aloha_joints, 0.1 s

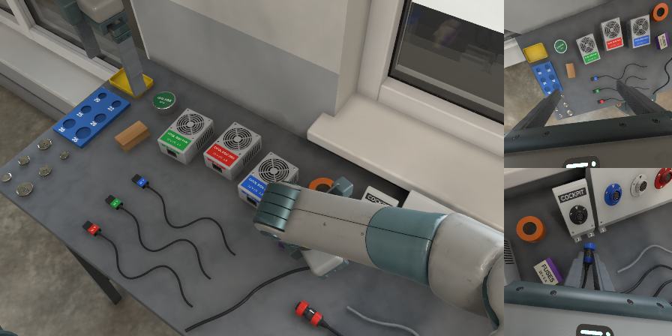R joints 100 0 -116 104 -107 76 -51, 573 58 39, 38 -14 -91, -35 -94 0, 20. L joints -16 118 20 107 116 -84 24, 481 505 282, 0 0 -100, 0 -100 0, 128. Torso joints 636. Base. Camera 233 -140 858, 37 45 -81, 71 -70 -6
[-0.279, 2.058, 0.342, 1.862, 2.026, -1.464, 0.419, 1.00, 1.743, -0.005, -2.026, 1.807, -1.863, 1.332, -0.896, 0.16, 0.636, 0.000, 0.000, 0.000]

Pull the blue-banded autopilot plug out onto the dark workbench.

[-0.280, 2.059, 0.342, 1.863, 2.026, -1.463, 0.420, 1.00, 1.730, -0.065, -2.088, 1.835, -1.977, 1.383, -0.770, 0.00, 0.636, 0.000, 0.000, 0.000]
